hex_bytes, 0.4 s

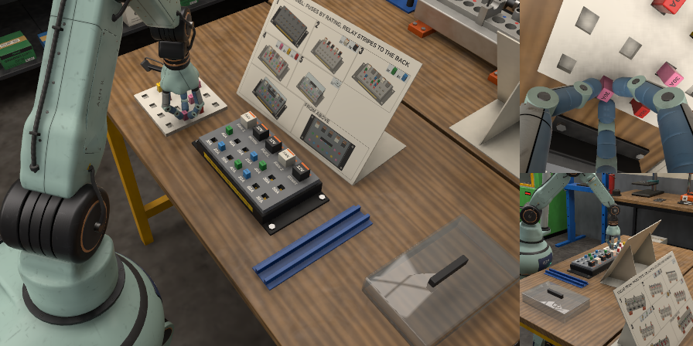R -189 828 921, 0 100 1, 81 0 59, 14, tips 0 -14 147, 13 8 147, -13 8 147. Base. Camera 861, 0 76 66, 100 0 0

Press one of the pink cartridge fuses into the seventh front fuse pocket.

8008007D0800800800FFF80083C7D57AD7C77C38527C67C3800800800
